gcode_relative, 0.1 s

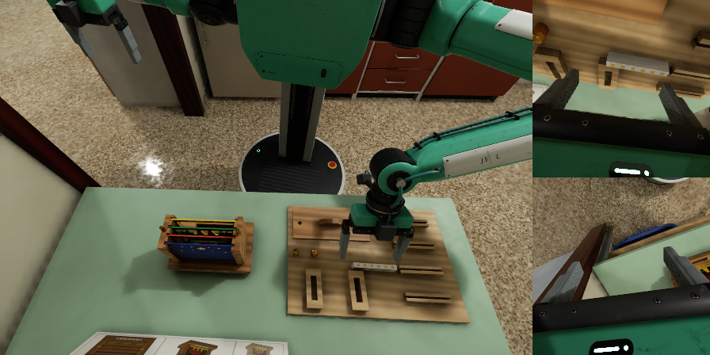R 345 -387 336, 0 0 -100, 0 100 0, 110. L 559 257 78, 48 10 -87, -20 98 0, 110. Base. Camera 768 82 656, -51 -15 -85, -25 97 -2

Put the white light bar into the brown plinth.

T2 G91 G1 X0.2 Y1.8 Z-1.0
